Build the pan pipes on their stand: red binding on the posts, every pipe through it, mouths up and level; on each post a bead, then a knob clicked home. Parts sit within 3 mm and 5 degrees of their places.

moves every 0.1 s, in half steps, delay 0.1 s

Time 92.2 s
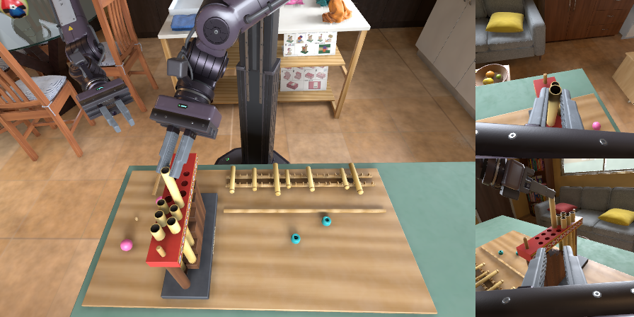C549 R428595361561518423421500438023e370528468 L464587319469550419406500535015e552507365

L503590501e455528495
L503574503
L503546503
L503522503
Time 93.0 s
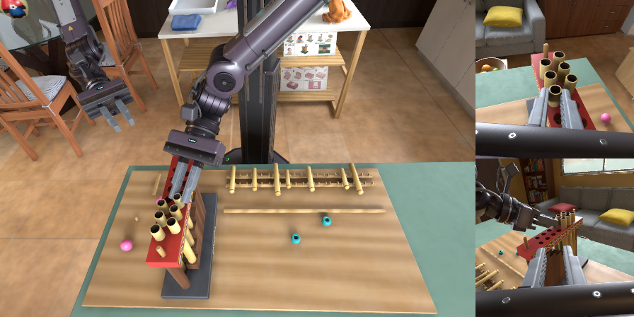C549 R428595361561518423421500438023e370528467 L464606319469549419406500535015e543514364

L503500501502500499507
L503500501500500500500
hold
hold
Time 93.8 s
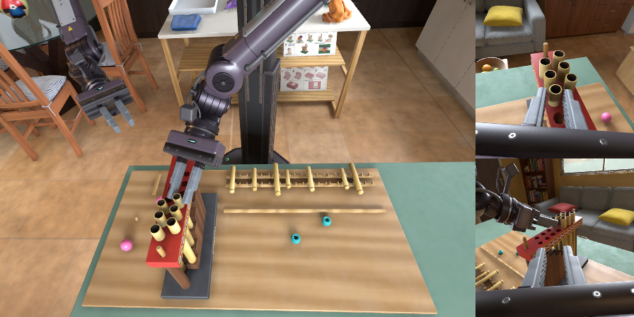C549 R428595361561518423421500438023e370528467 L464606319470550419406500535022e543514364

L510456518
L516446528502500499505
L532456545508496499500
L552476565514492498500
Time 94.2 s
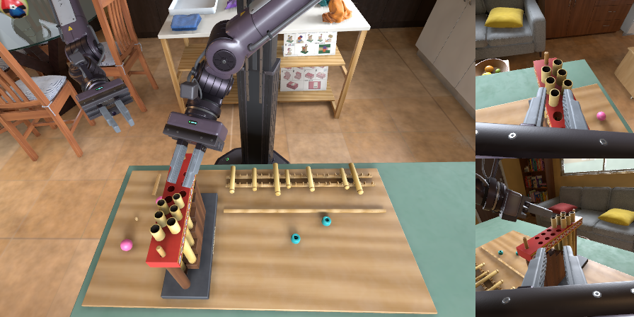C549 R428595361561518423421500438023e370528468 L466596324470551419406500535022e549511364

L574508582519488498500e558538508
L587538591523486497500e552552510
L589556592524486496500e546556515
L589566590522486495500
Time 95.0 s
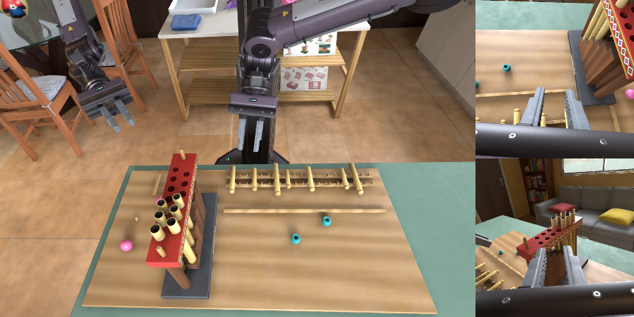C549 R428595361561518423421500438023e370528468 L503619363488576436401497515027e573531371

L576592576521486493500e502514504
L571596570521486493500
L556592554517488495500
L540582537512490497500
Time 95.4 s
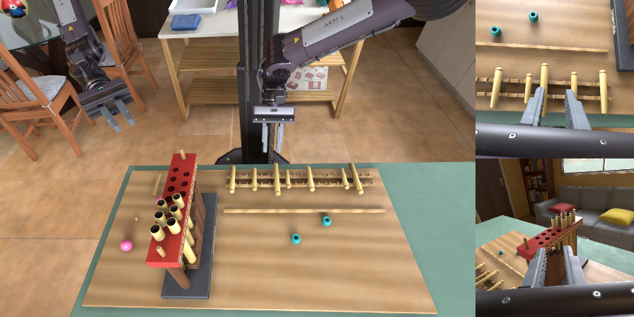C549 R428595361561518423421500438023e370528468 L517639377497585447400499504027e572534371

L522558521
L508534508
hold
L501502502
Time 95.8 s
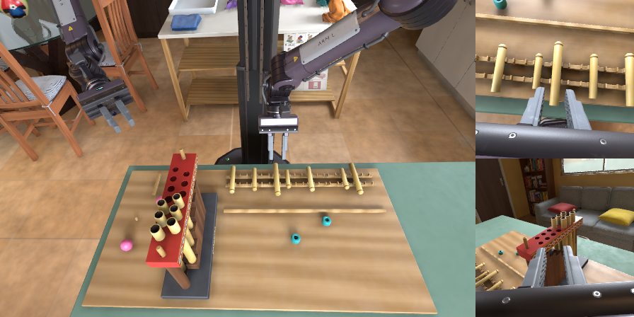C549 R428595361561518423421500438023e370528468 L520648380499586449400500502027e567536371

hold
hold
L499516503502500499500
L498534505e488520503
L500542504e489524505
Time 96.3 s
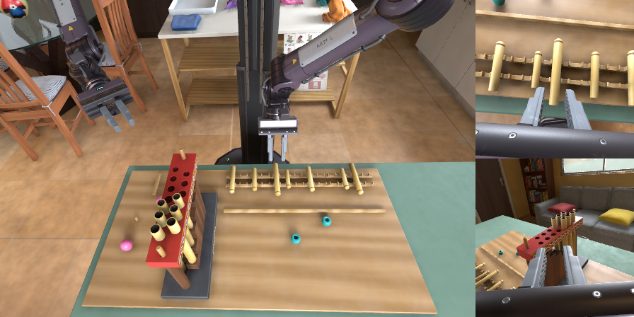C549 R428595361561518423421500438023e370528468 L520652380499586450400500502027e566539371

L501542502e494524507
L501532502e499520507
L503520503e500512504
L503508501e501504502
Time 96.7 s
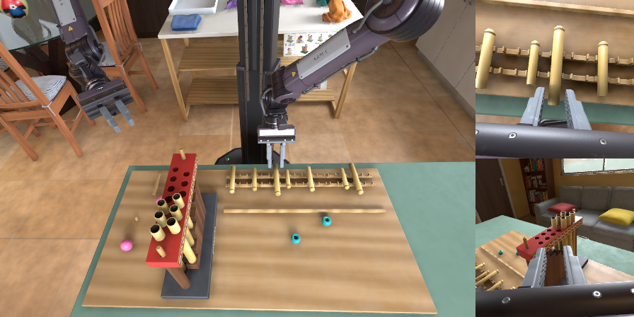C549 R428595361561518423421500438023e370528468 L520659380499586450400500502027e565543373

hold
hold
L501500502501500502473
hold
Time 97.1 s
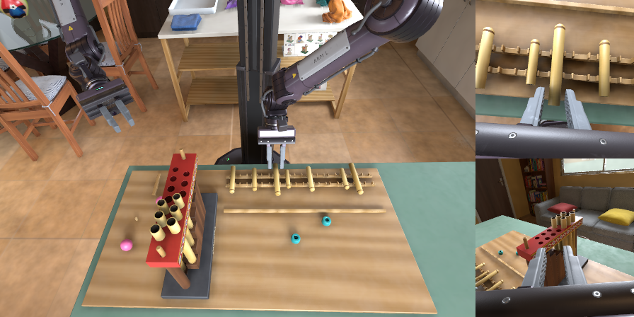C549 R428595361561518423421500438023e370528468 L520660380499587450400500502027e565543373

hold
hold
hold
hold
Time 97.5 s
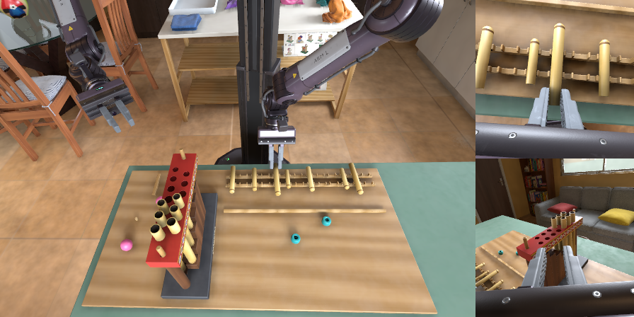C549 R428595361561518423421500438023e370528468 L520660380499587450400500502014e565543373

hold
L503498501
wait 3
L501486502e521498504
L500466500501498502500e543492510
L496430495501490506500
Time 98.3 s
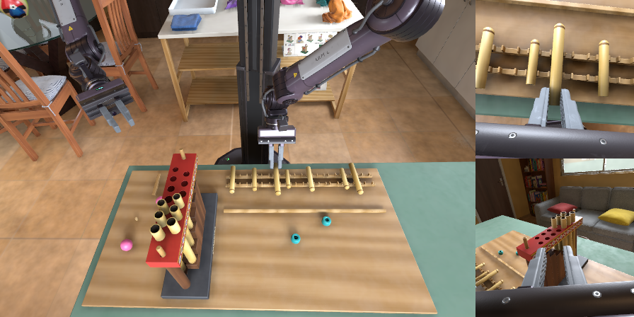C549 R428595361561518423421500438023e370528468 L519657380499587450400500502014e570542374

L486398487497480514500
L471390473492464527500
L461394464490450539500
L457406460491446545500
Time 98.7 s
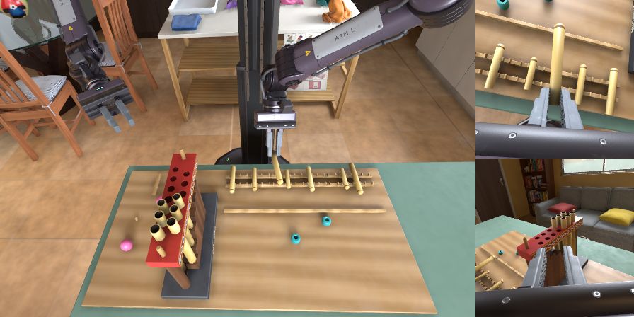C549 R428595361561518423421500438023e370528468 L515636376496585447403484481014e587540381

L456418458493448544500
L453422457493450544500
L452426453494450546500
L445424452494452548500
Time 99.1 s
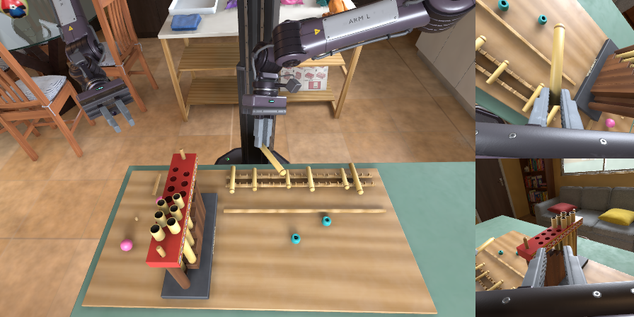C549 R428595361561518423421500438023e370528467 L505618366490580440428453449014e592550391

L440420445496448552500
L433412435497444558500
L428410428498442562500
L426410427498444566500
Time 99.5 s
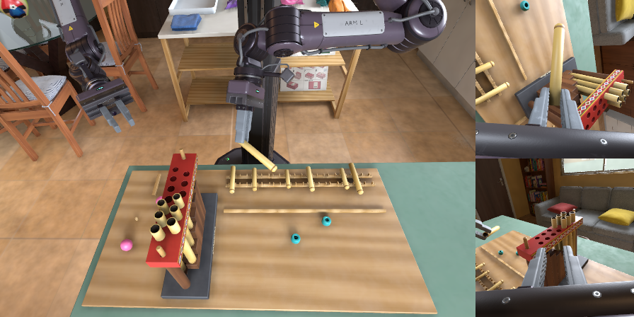C549 R428595361561518423421500438023e370528467 L491601353484573434478432430014e583566400

L424418430499444568500
L427424431501448569500
L430432434503450573500
L435440441503452573500
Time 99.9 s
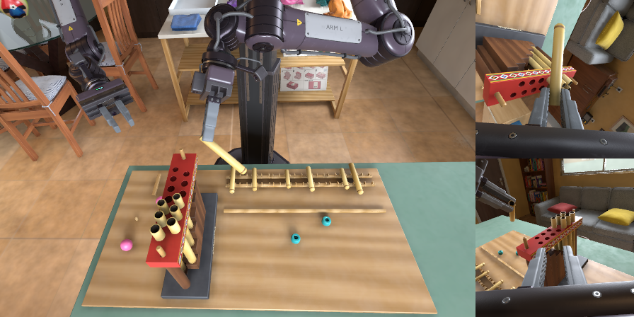C549 R428595361561518423421500438023e370528467 L476586340479566428536436432014e574568394

L440448445505454574500
L446460449506456576500
L455474456505462567500
L465490465505472552500e478478474
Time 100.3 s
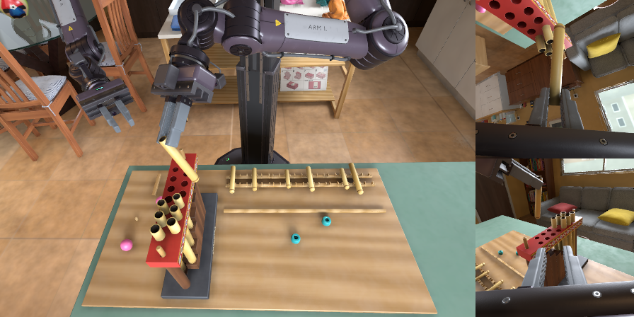C549 R428595361561518423421500438023e370528468 L461576326472554421587480455014e564561384

L480502478504484535500e486488487
L492508491501494517500e493496494
L500508500
hold
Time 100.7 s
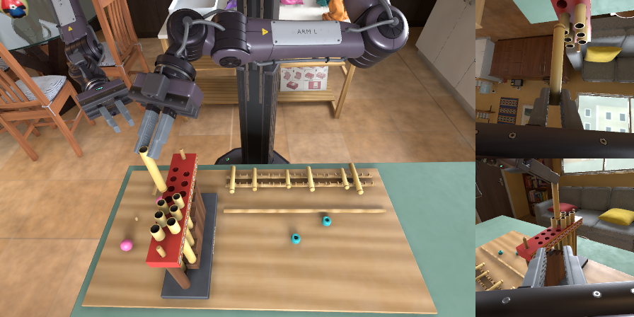C549 R428595361561518423421500438023e370528468 L456577322469550419594500465014e563559382

hold
hold
L503502501
L504512500
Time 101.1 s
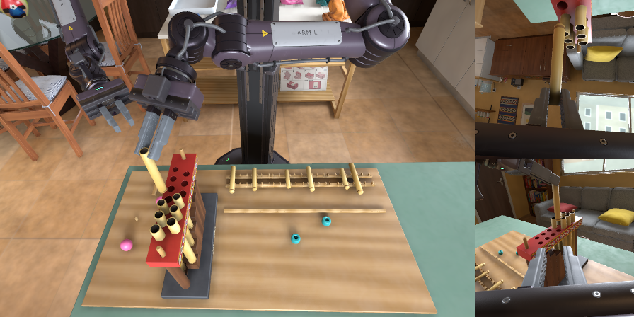C549 R428595361561518423421500438023e370528468 L456577322469550419593500464014e563559382

L505522502
L505526502
L504528500
L504528500
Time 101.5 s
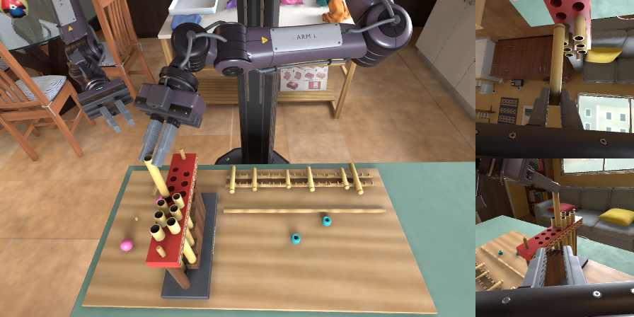C549 R428595361561518423421500438023e370528468 L457583322469550419593500464014e563558381

L503528503
L502538504
L503552501
L503568501
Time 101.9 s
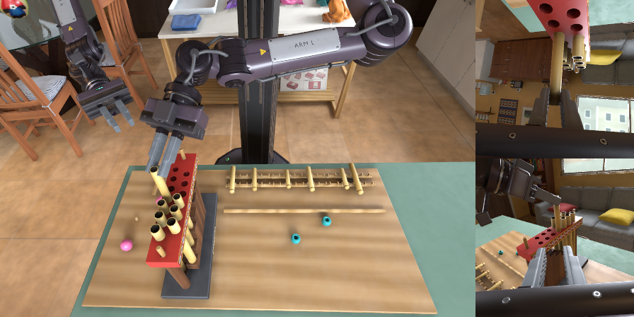C549 R428595361561518423421500438023e370528468 L457592322469550419593500464014e563558381

L503576501e485504500
L503564503
L503540503
L503520503
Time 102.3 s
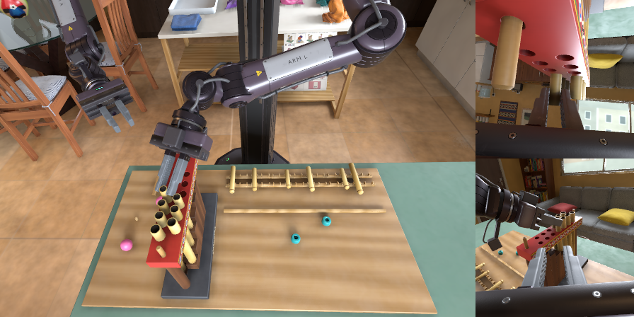C549 R428595361561518423421500438023e370528468 L457605322469550419593500464014e561559381

hold
hold
L503500501500500500500
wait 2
L503500501500500500510
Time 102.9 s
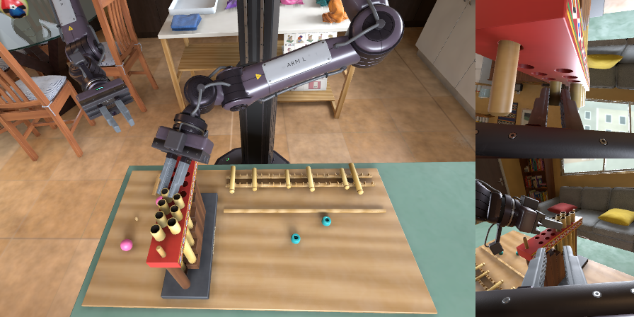C549 R428595361561518423421500438023e370528468 L457606322469549419593500464014e560559381

L503500501500500500505
hold
hold
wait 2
L503496503
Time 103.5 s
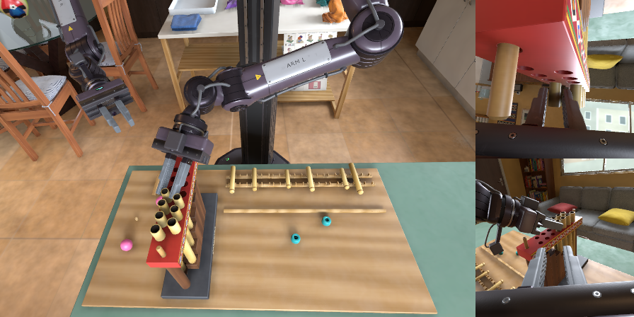C549 R428595361561518423421500438023e370528468 L457606322469550419593500464019e560559381

L505486507
L505474513
L508456518
L517446525500498500507
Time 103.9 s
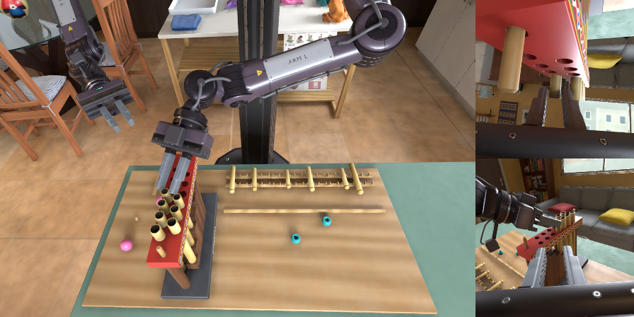C549 R428595361561518423421500438023e370528468 L458601324469550419593500464019e563558381

L544454538504496500500
L573472549511494500500
L602494554514492498500e587496535
L620514557516490497500e599494549
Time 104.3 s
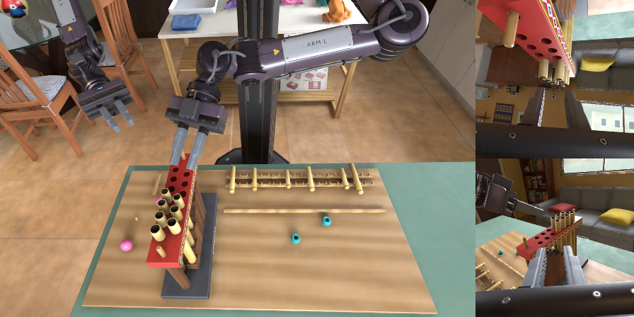C549 R428595361561518423421500438023e370528468 L469594332472554421594502467026e571557383

L629528558516490497500e603488563
L628536556516492497500e600476566
L626540555516490497500
L624544556514490496500
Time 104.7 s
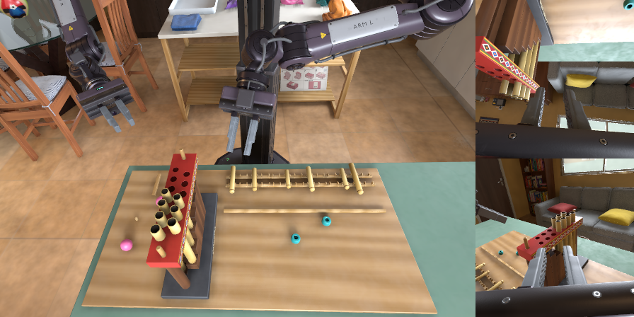C549 R428595361561518423421500438023e370528468 L500602346479565427597504475026e599550399

L621546555514492496500
L622548552514492496500
L622552552512492497500
L620554553512490497500
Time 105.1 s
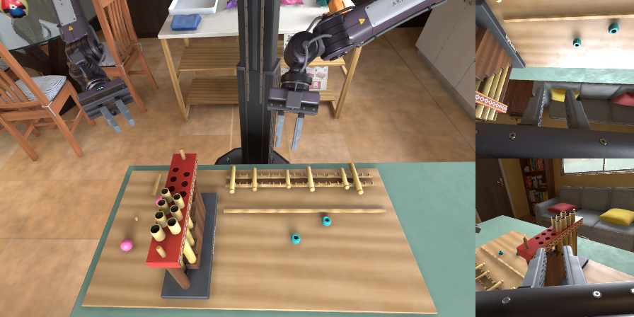C549 R428595361561518423421500438023e370528468 L527612357485573433598504482026e614531408

L620554551514490496500
L617556550514490496500
L617560550514490496500
L616562548514490496500
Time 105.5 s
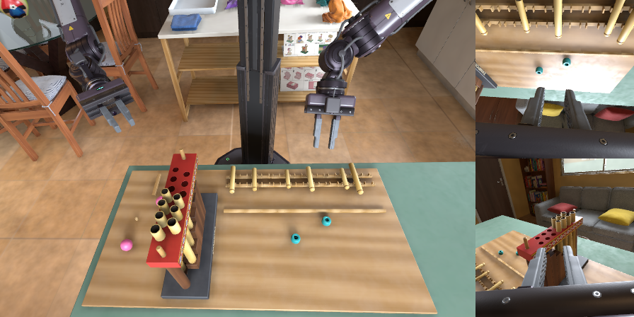C549 R428595361561518423421500438023e370528467 L553625368491580440599503489026e617516411

L614566547514490496500
L606572544515488496500
L586572537514490496500
L559566527509494496500
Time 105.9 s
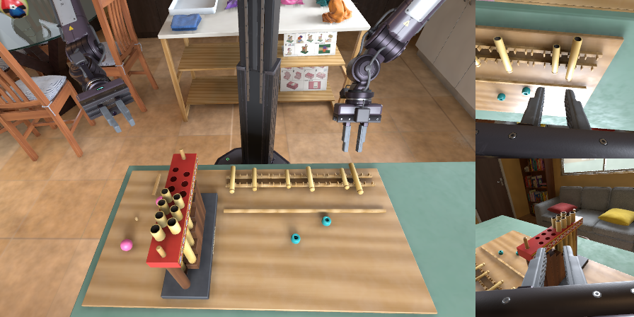C549 R428595361561518423421500438023e370528467 L574639376497585448600501497026e617513411

L530548515
L509528507
L501512502
hold
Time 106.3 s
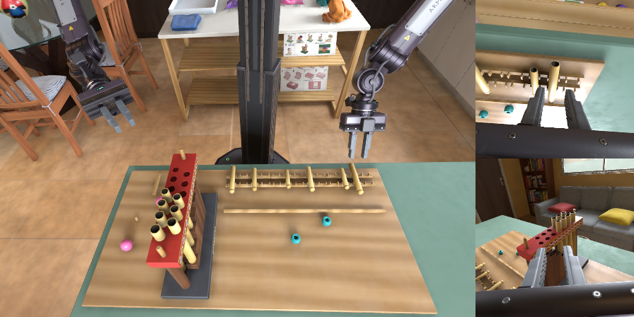C549 R428595361561518423421500438023e370528467 L580648378499587450600500498026e617520412

hold
L499498503
hold
hold
L497498503
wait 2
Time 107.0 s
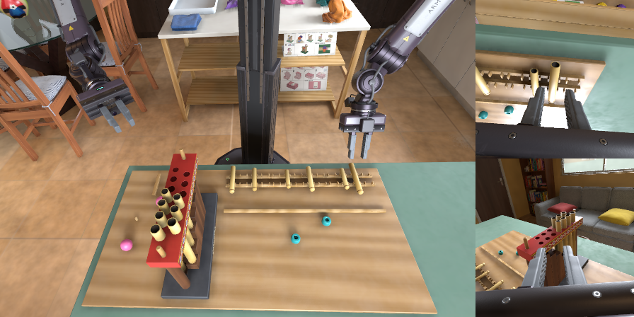C549 R428595361561518423421500438023e370528467 L579648378499587450600500498026e617520412

hold
L498516501
L498534501
L498542501
L498542501
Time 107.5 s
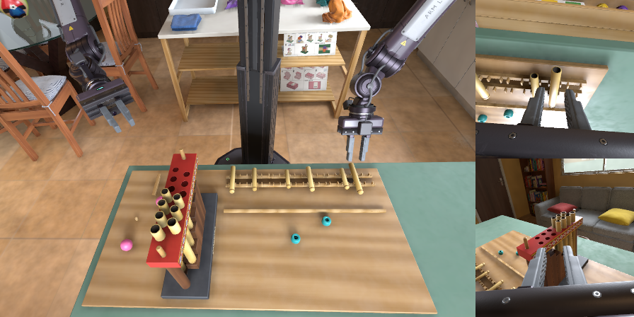C549 R428595361561518423421500438023e370528467 L579653378499587450600500498026e617526413

L499532503
L501520502
L501508502
hold
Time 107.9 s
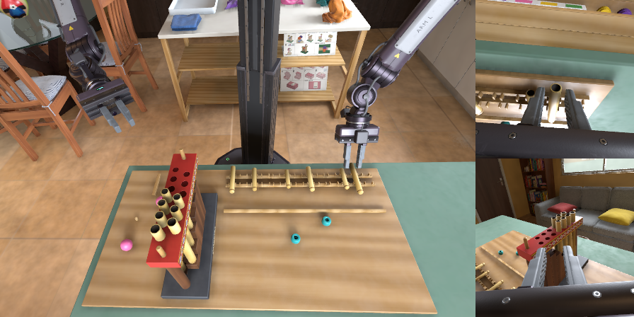C549 R428595361561518423421500438023e370528467 L579660378499587450600500498026e616531413

L499498503500500500474
hold
hold
hold
hold
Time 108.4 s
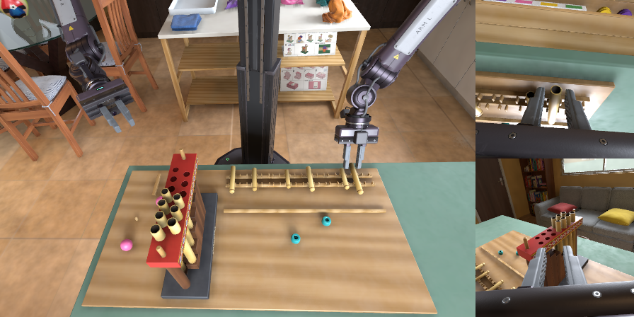C549 R428595361561518423421500438023e370528467 L579660378499587450600500498025e616531413

hold
hold
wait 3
L501486502
L498468501
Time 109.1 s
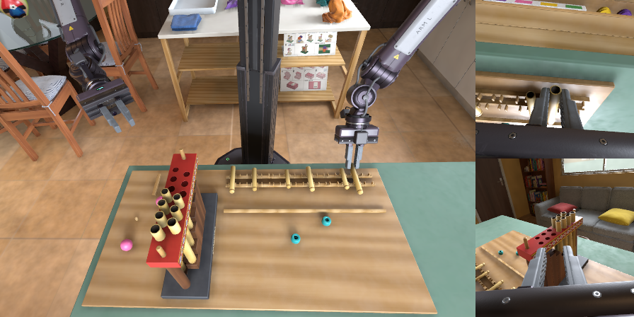C549 R428595361561518423421500438023e370528467 L579659378499587450600500498014e616530413

L488438492498508496500
L474412479496520491500
L453404461493538483500
L435408449490554476500
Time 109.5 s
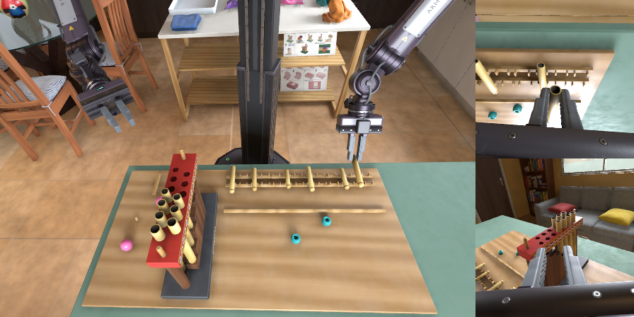C549 R428595361561518423421500438023e370528467 L573642373497585448598493482014e617517411

L423414442487564471500
L418420439486570467500
L415426438485570465500
L411428440482568464500
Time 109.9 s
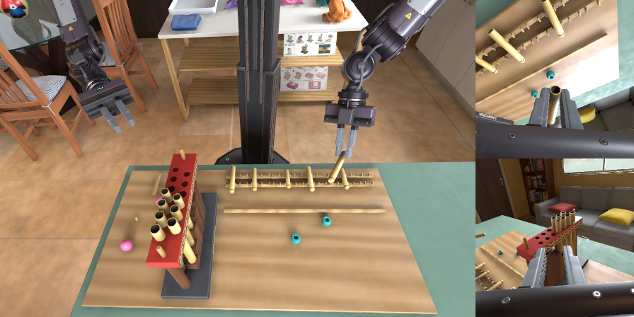C549 R428595361561518423421500438023e370528467 L558626361491582444577470444014e617511411

L408430442481564465500
L406432442481562465500
L402434444479560466500
L403436446478560464500e477568471
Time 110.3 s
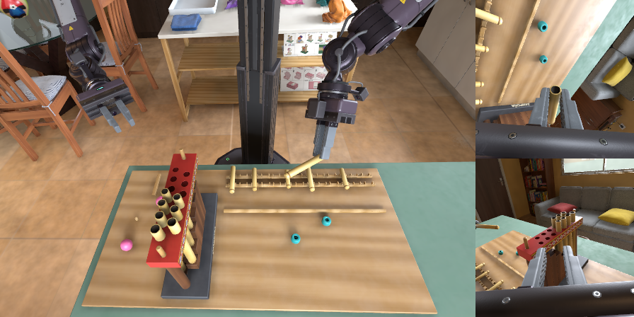C549 R428595361561518423421500438023e370528468 L537611348483577438531445423014e617516409

L402438448477560462500e466572460
L399436452475558461500
L398438454471558458500
L395440458470560456500
